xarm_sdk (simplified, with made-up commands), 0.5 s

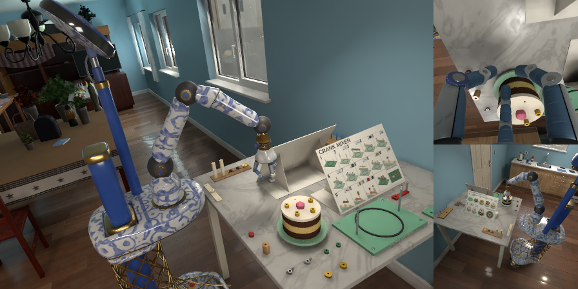R 474 -189 190, 2 0 -100, 78 -62 2, 32, tips 0 -24 147, 21 12 147, -20 12 147. Base. Camera -99 -1115 876, 33 85 -41, 89 -42 -16
arm.set_servo_cartesian([473.9, -188.7, 190.5, 179.0, -0.5, 51.6])
arm.set_gripper_position(192)
arm.move_thumb(0.0, -23.8, 146.7)
arm.move_index(21.3, 12.4, 147.2)
arm.move_middle(-20.5, 11.7, 146.7)
base.move(0.0, 0.0, 0.0)

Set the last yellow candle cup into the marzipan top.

arm.set_servo_cartesian([454.6, -66.4, 194.6, 179.8, -0.4, 52.9])
arm.move_thumb(0.0, -23.6, 146.7)
arm.move_index(21.4, 12.5, 147.1)
arm.move_middle(-20.6, 11.7, 146.7)
base.move(0.0, -0.2, 0.0)
